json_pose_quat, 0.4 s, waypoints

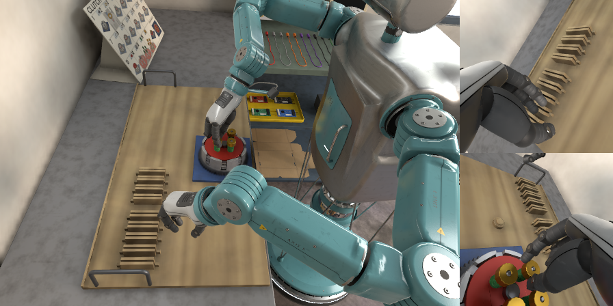R 466 59 962, 2 3 -100, 75 67 3, 2, tips 3 33 125, 27 57 125, 6 44 74. L 539 338 975, 0 1 -100, -90 44 0, 25, tips 15 -27 124, 24 -67 125, 6 -67 125. Base. Camera 508 676 1552, -8 -69 -72, -100 4 8
{"right": {"position": [0.466, 0.059, 0.962], "rotation": [0.003, 0.408, 0.913, 0.017], "gripper": 0.002, "thumb": [0.003, 0.033, 0.125], "index": [0.027, 0.057, 0.125], "middle": [0.006, 0.044, 0.074]}, "left": {"position": [0.539, 0.338, 0.975], "rotation": [0.004, -0.528, 0.849, 0.005], "gripper": 0.025, "thumb": [0.015, -0.027, 0.124], "index": [0.024, -0.067, 0.125], "middle": [0.006, -0.067, 0.125]}, "base": [0.000, 0.000, 0.000]}

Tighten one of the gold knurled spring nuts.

{"right": {"position": [0.468, 0.058, 0.962], "rotation": [0.003, 0.408, 0.913, 0.018], "gripper": 0.000, "thumb": [0.012, 0.036, 0.123], "index": [0.020, 0.057, 0.125], "middle": [0.006, 0.043, 0.074]}, "left": {"gripper": 0.026, "thumb": [0.015, -0.026, 0.124], "middle": [0.006, -0.066, 0.125]}}
